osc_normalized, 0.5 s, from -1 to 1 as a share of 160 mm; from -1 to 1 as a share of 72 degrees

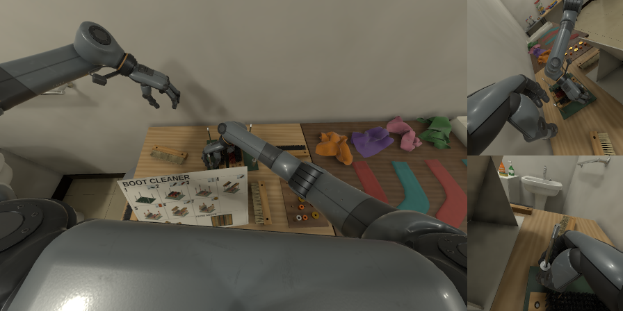R 453 137 53, -43 6 -90, 13 99 0, 13, tips 17 30 123, 24 58 125, 6 61 124, -14 43 56. L 543 281 340, 0 0 -100, -18 98 0, 44, tips 17 -16 123, 26 -77 125, 6 -77 124, -13 -40 66. Base. Head 4 60. Camera 117 5 741, 50 3 -87, 7 -100 0

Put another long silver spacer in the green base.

[0.105, -0.012, 0.255, 0.000, 0.000, 0.000, 0.16, -0.001, -0.091, 0.001, 0.012, 0.128, -0.007, 0.000, 0.094, 0.001, -0.001, -0.007, 0.041, 0.000, 0.000, 0.000, 0.000, 0.000, 0.000, 0.08, 0.000, 0.000, 0.000, 0.000, 0.000, 0.000, 0.000, 0.000, 0.000, 0.000, 0.000, 0.000, 0.000, 0.000, 0.000, 0.000, 0.000]
